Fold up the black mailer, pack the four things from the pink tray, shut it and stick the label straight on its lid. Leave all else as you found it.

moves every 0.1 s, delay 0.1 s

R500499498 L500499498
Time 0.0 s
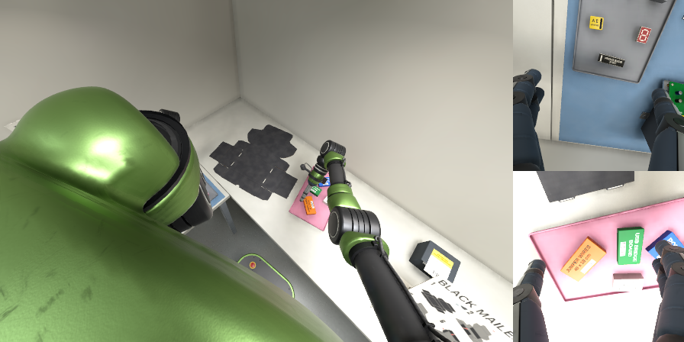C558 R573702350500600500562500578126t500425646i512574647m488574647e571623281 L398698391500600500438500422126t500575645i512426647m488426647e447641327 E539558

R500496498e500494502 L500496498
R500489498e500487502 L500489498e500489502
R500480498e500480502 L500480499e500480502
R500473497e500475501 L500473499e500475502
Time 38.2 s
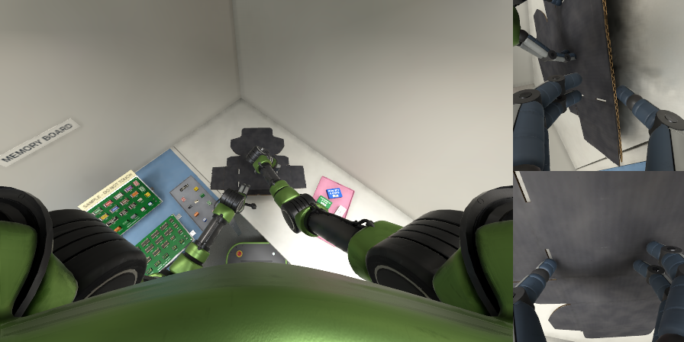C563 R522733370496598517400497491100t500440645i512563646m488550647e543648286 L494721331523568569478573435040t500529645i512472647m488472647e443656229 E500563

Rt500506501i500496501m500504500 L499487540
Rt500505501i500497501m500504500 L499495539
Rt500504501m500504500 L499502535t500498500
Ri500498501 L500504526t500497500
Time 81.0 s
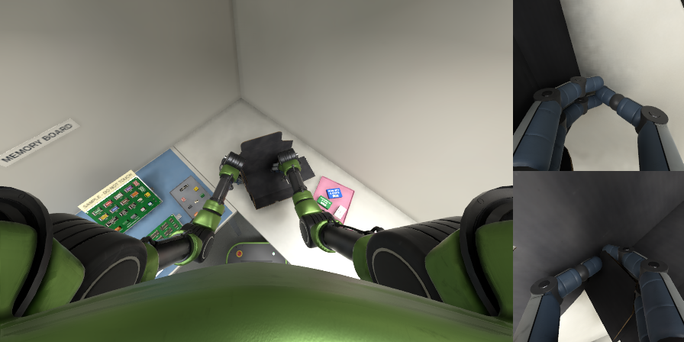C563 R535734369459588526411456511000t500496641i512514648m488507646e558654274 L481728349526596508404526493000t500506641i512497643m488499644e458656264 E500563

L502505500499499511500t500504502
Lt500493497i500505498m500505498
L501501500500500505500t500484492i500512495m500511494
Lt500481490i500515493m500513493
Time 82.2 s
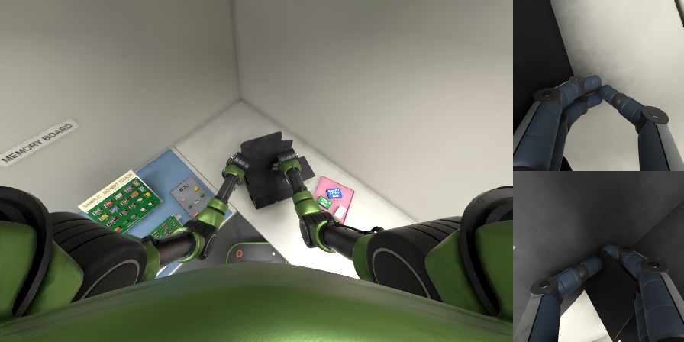C563 R535734369459588526411456511000t500496641i512514648m488507646e558654274 L480729348518598507402518492000t500510644i512494645m488498645e459656265 E500563

L485495486503495480500t500507501i500492501m500486501
L488495486504493483500t500504501m500489501
L492495485504491485500t500505500i500494500m500489500
L496495483504490487500t500503500m500491500
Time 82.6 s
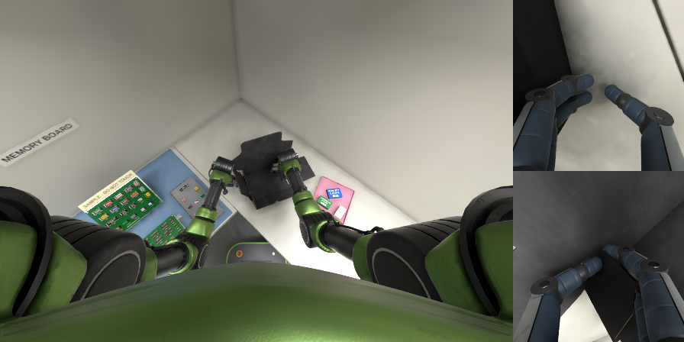C563 R536734369459588526411456511000t500496641i512514648m488507646e558654274 L476728344538592512409540487015t500517645i512485647m488484647e455658256 E500563

L499495482504489488500t500505500i500494500m500491500
L500496482504489489500m500493500
L501497482504487490500t500506500i500494500m500493499
L502498482505484492500t500504500
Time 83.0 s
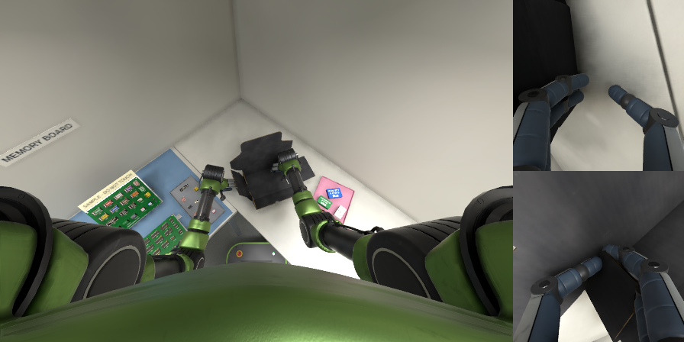C563 R535734369459588526411456511000t500496641i512514648m488507646e558654275 L476726338549584522418553479028t500522645i512480647m488474647e453658245 E500563

L503498481505482493500t500506500i500494500m500494499
L503498482506480494500t500504500i500496500m500496500
L504498482506480495500t500505500i500494500m500498501
L504499483506480495500i500496500m500501501
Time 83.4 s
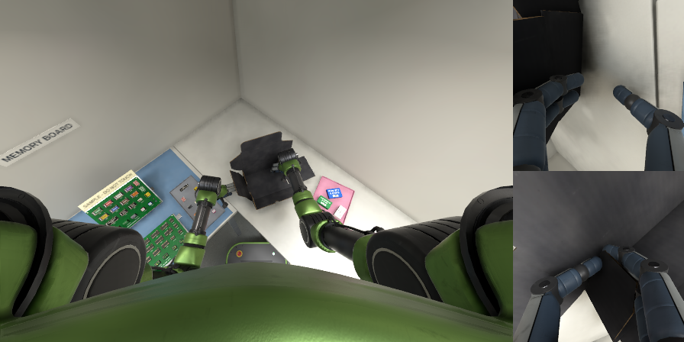C563 R535734369459588526411456511000t500496641i512514648m488507646e558654275 L477725333551578537429562467039t500527645i512474647m488468646e451657234 E500563

L505499484506479496500t500505500i500494500m500499501
L506499485505478497500t500504500
L507498485503477498500t500506500i500493500m500496500
L508498486501477499500i500494500m500497500
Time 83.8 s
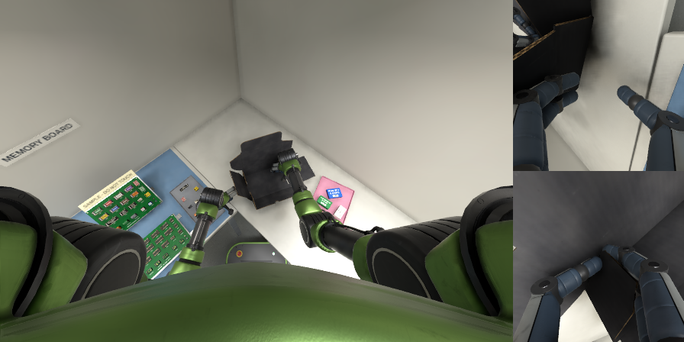C563 R535734369459588526411456511000t500496641i512514648m488507646e558654275 L478725328542573554442568455047t500532645i512469647m488468647e448655223 E500563

L508498487500476500500t500506500i500491500m500495500
L509498488499476500500i500492500
L509499488499476500500t500506500i500491499m500494500
L510499489499476500500t500504500i500493499
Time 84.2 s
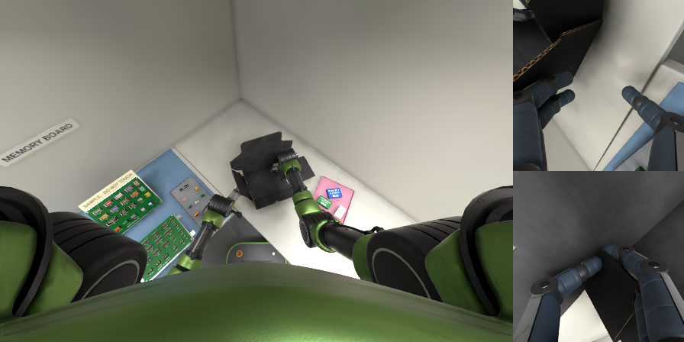C563 R535734369459588526411456511000t500496641i512514648m488507646e558654275 L480724324528572563455568443057t500537645i512462647m488464647e442654220 E500563

L510499490499476500500t500506500i500492499m500494500
L511499492499477500500t500504500
L511499493498478499500t500506500i500493500m500494500
L512500493498479498500t500504500m500496500
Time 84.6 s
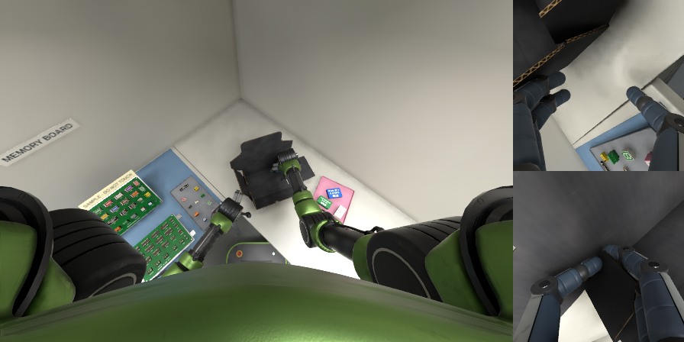C563 R535734369459588526411456511000t500496641i512514648m488507646e558654275 L484724321509573568473568431070t500543645i512454646m488458647e438654224 E500563

L512500494498479498500t500505500i500494500m500494500
L512500494498479498500m500496500
L512499495498479498500t500505500i500494500m500494500
L512499495498480497500t500504500i500496500
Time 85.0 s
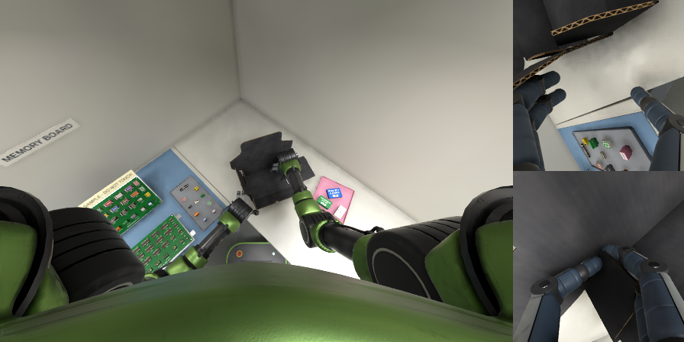C563 R535734369459588526411456511000t500496641i512514648m488507646e558654275 L488723318491574567495566425082t500549645i512447646m488452647e438655230 E500563

L513500496499480496500t500506500i500494500m500494500
L514500497500480494500i500496500
L514501499501480492500t500506500i500494500m500495500
L514501501501481491500i500496500
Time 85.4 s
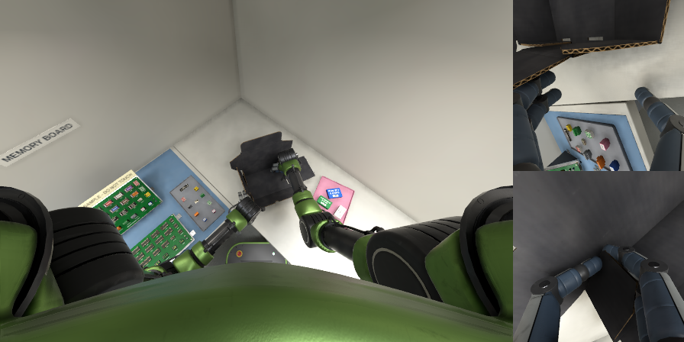C563 R535734369459588526411456511000t500496641i512514648m488507646e558654275 L492723317479576562516565426094t500554646i512441646m488446647e441657235 E500563

L515501502501480491500t500506500i500495500m500494500
L516500504501479491500t500504500
L516499505500477492500t500506500i500495500m500494500
L515499507500476493500t500504500
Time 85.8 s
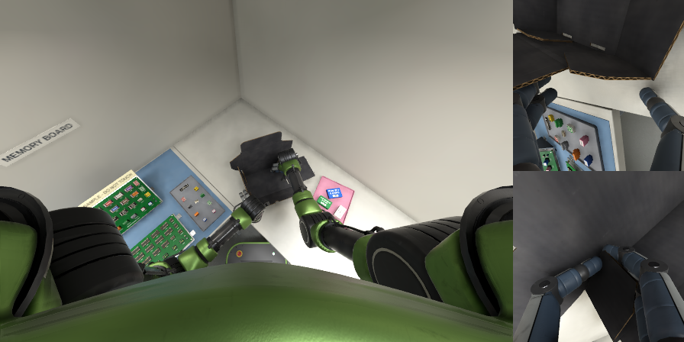C563 R535734369459588526411456511000t500496641i512514648m488507646e558654275 L497724317472577557540563434105t500560646i512436646m488441647e443657238 E500563

L513498507500480494500
L508499505500488496500
Li500501500
Li500502500
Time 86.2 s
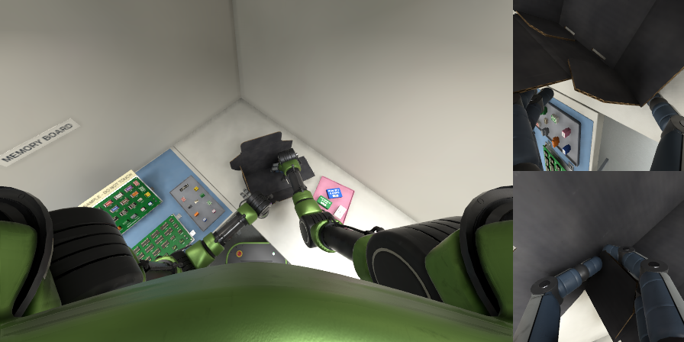C563 R535734369459588526411456511000t500496641i512514648m488507646e558654275 L501723319465579550559560446112t500564646i512433646m488437647e447658242 E500563

L500500500500500500500i500503500
hold
Li500502500
Lt500497500i500504500m500503499
L500498501499499499500t500494501i500505501m500503500
L500496502498497498500t500487502i500510502m500509501
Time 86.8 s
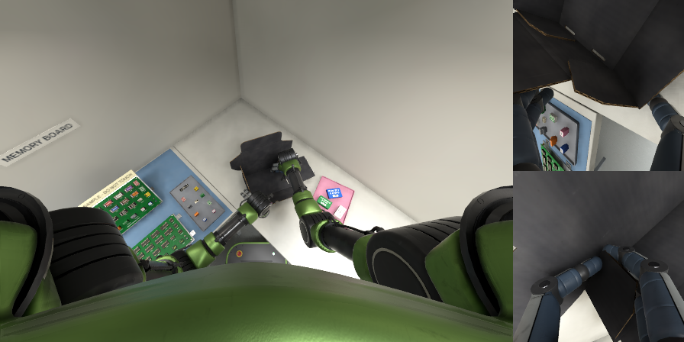C563 R535734369459588526411456511000t500496641i512514648m488507646e558654275 L501723319465579550560560447110t500564646i512436646m488437647e448658242 E500563

L500494503497496497500t500477501i500518502m500516502
L500493503497496496500t500474500i500520501m500520501
L499493503496497496500t500480499
L499494504496497497500t500483496i500516497m500516497
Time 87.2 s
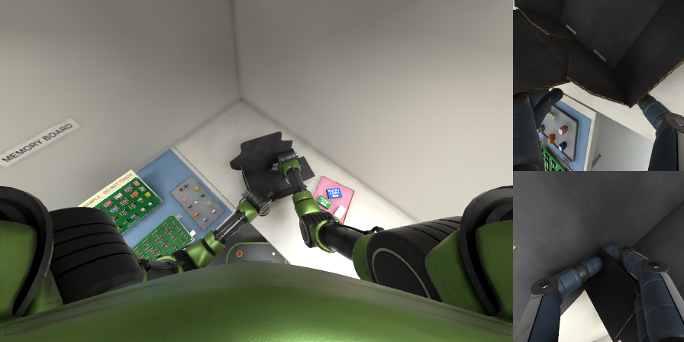C563 R535734369459588526411456511000t500496641i512514648m488507646e558654275 L501722320466582547564557448074t500544647i512453648m488452648e448658243 E500563

R497509495499501501500 L498493506t500486496i500515497m500515497
R498509495499504501500 L498493508499500499500
R498509495499505501500 L496493510499501499500t500499500i500502500m500502500
R497509495499506500500 L494493513500503499500t500504501i500498500m500497501
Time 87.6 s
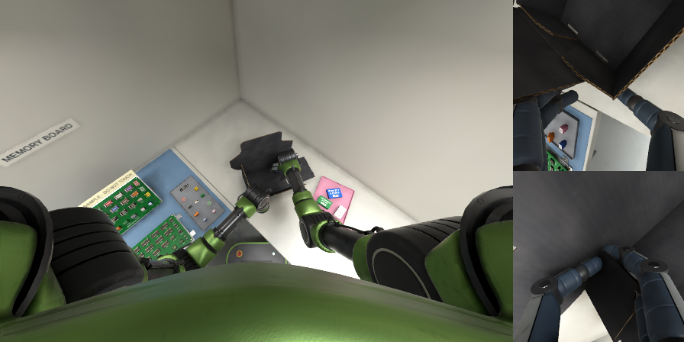C563 R535734369460587527411455512000t500496641i512514648m488507646e558654275 L501720321467584543567553448042t500528644i512469646m488470646e449658243 E500563

R498510494498506500500 L491492518502506501500t500516502i500486501m500486501
R498510494498507500500 L489493522504510504500t500506501i500496501m500496501
R498509494498507501500 L488494524505512506500t500513500i500488500m500490500
R498509494499507501500 L488496525506514506500t500506500i500494500m500497500
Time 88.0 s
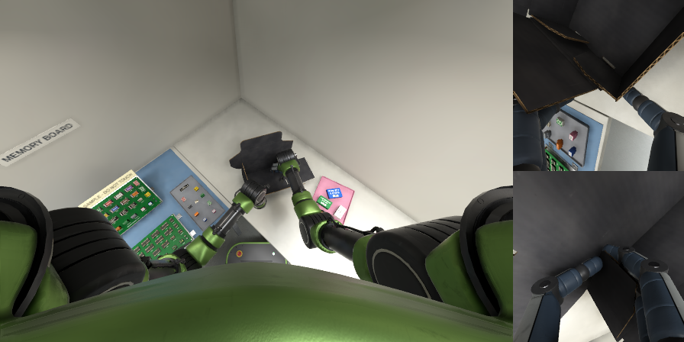C563 R535734369462588530413456519000t500496641i512513648m488508646e558654274 L498717327469583546563554444061t500540646i512462647m488462647e450658244 E500563

R499509494499506501500 L489497524506514506500t500507500i500491500m500495500
R499509494499506500500 L490498521506514506500t500503500m500497500
L493499514505510505500
Lt500497500i500502500m500503500
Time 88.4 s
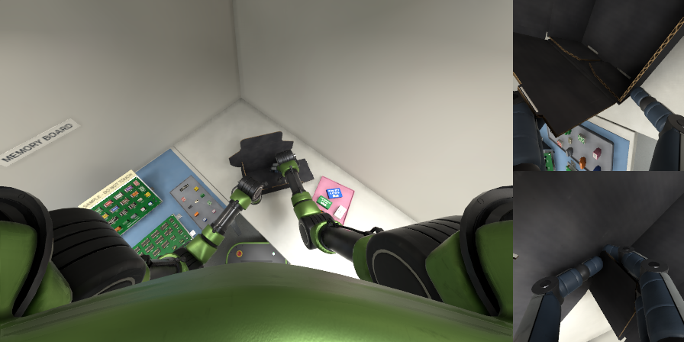C563 R535734369464587533415455526000t500497641i512513648m488508646e558654274 L495716335472578556550561439075t500548645i512454647m488458647e451658244 E500563

L499501504502502501500t500492500i500506499m500506499
hold
Lm500504500
hold
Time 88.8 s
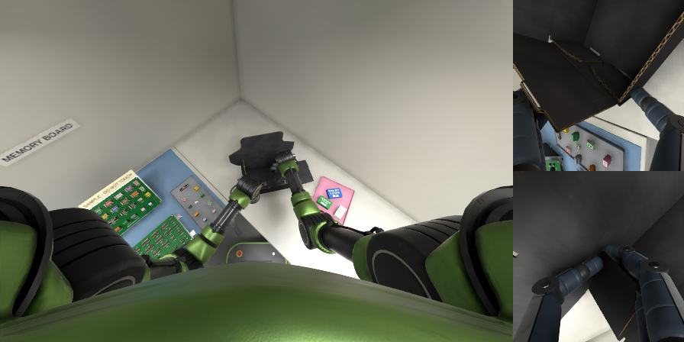C563 R535734369465587534415455528000t500497641i512514648m488508646e558654274 L494716336474577559545563438073t500548645i512455647m488461646e451658244 E500563

Li500504500
hold
R499509494498501500500 L501499503502501501500m500499500
R499509494498503500500 L499498505503504503500t500496500i500502500m500497500
R499509494498504500500 L497498507504507504500t500497500i500501500m500494500
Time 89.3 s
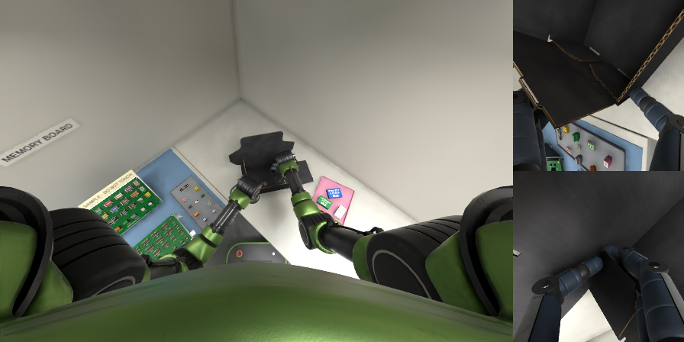C563 R535734369465587534415455529000t500497641i512513648m488508646e558654274 L493716337473576559544564438069t500547645i512457646m488464646e451658244 E500563

R499509493499505501500 L497498508504509504500t500498500i500500501m500494500
R499509493499505501500 L497498509504511504500
R499509493499506500500 L498498509504513504500t500496501
R499509493498506500500 L498498508504515503500
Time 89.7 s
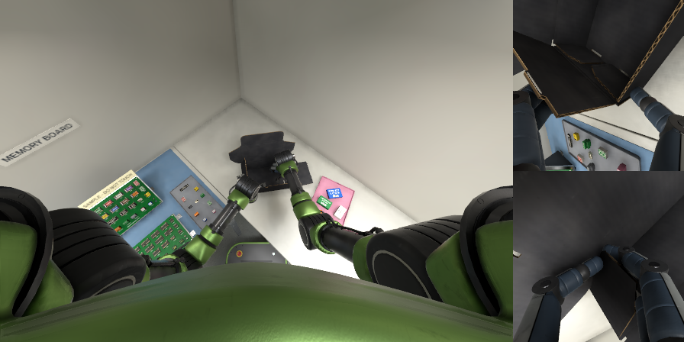C563 R535734369467587537418455534000t500497641i512513648m488509646e558654273 L492715339477573565534568435073t500547645i512456647m488458646e451658243 E500563

R499509493498506500500 L498499508503515503500t500495501i500500499m500499500
R499509493498506500500 L499499508503516503500t500496500i500502499m500502500
R499509493498506500500 L500500508503516503500t500493500i500504499m500505500
L502500507501517503500
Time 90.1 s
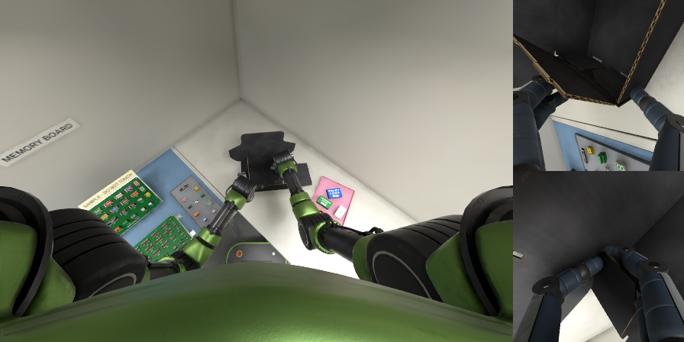C563 R535734369471587539420455541000t500497641i512513648m488509646e557654274 L491715342486570570520571432073t500547645i512456647m488458646e450658242 E500563

L505501506497518504500
L507502504494519506500
L509503504491519507500
L509505503489517508500
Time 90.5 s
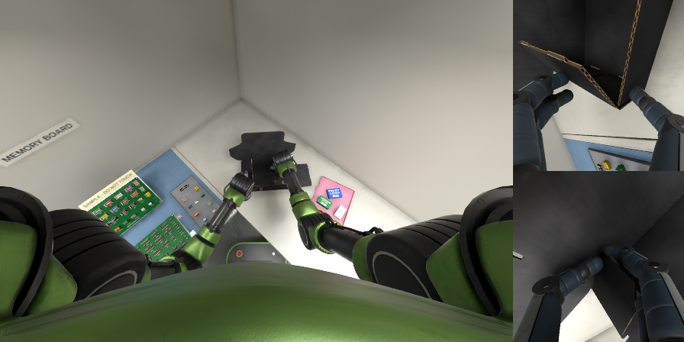C563 R535734369472587540422455543000t500497641i512513648m488509646e557654274 L492716343497573568501568427069t500546645i512458646m488462646e451658243 E500563

L509506504487515509500
L508507503486514511500
L507507502486514511500i500503500
L506508501486515512500i500502500
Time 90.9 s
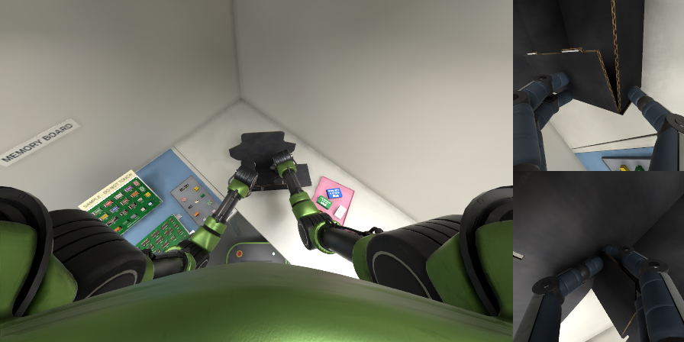C563 R535734369472587540422455543000t500497641i512513648m488509646e557654274 L495718344500583557481555419067t500544645i512458646m488462646e455658250 E500563

L504509500486515511500
L503508499489513509500
L501505499493508506500t500494500i500506500m500504500
hold
